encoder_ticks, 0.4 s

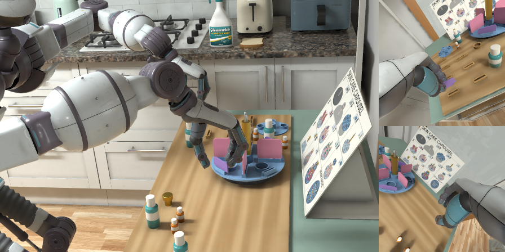R joints 134 61 -91 102 -99 64 -153, 802 -293 214, -1 0 -100, 95 30 -1, 38, tips 21 29 153, 34 87 155, 9 87 155. L joints 136 82 -106 130 56 -60 57, 639 354 96, 6 0 -100, -100 3 -6, 0, tips 21 -47 153, 34 -66 155, 8 -67 154. Torso joints 329. Base. Camera 963 -1377 821, -18 89 -42, 98 16 -8
3574,2742,1014,3212,922,2773,305,38,21,29,153,34,87,155,9,87,155,3598,2983,837,3531,2681,1365,2691,0,21,-47,153,34,-66,155,8,-67,154,329,0,0,2048

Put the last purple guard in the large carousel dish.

3576,2742,1015,3212,923,2775,304,38,22,29,153,34,86,155,9,87,155,3649,2870,844,3414,2793,1384,2599,0,22,-57,149,32,-59,152,8,-62,152,326,0,0,2048
